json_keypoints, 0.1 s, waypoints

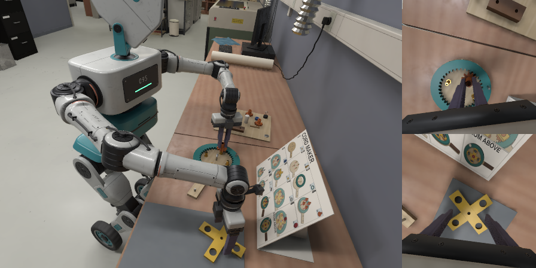R 621 -228 44, 0 0 -100, 61 -79 0, 98. L 451 175 69, 0 0 -100, 77 64 0, 19. Base. Camera 690 -639 730, -32 74 -59, 89 45 8
{"right": {"points": [621.4, -228.1, 163.5, 585.0, -181.4, 43.6, 657.3, -274.7, 43.5]}, "left": {"points": [451.3, 174.7, 189.4, 466.4, 187.1, 69.3, 436.3, 162.1, 69.4]}, "base": [0.0, 0.0, 0.000]}

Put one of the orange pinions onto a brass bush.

{"right": {"points": [621.0, -228.4, 163.5, 584.6, -181.7, 43.6, 656.9, -275.0, 43.4]}, "left": {"points": [452.1, 172.9, 185.2, 460.2, 178.9, 65.2, 444.3, 166.5, 65.2]}, "base": [0.1, 0.0, 0.000]}
